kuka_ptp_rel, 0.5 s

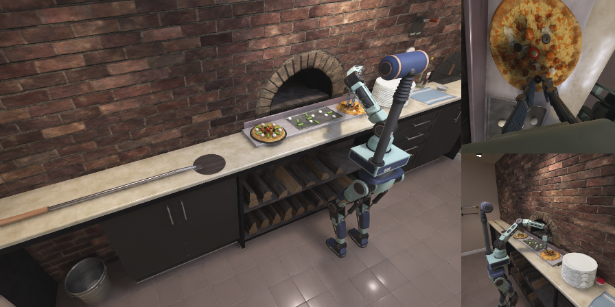R joints -15 51 -69 80 47 81 5, 535 -228 75, -1 0 -100, -86 -51 1, 18. Torso joints 407. Base. Camera -863 1353 1030, 75 -28 -60, -38 -92 -5

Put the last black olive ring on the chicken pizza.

PTP_REL {A1 2.69, A2 2.59, A3 1.80, A4 0.49, A5 2.25, A6 -2.59, A7 -2.44}
GRIP(32.8)
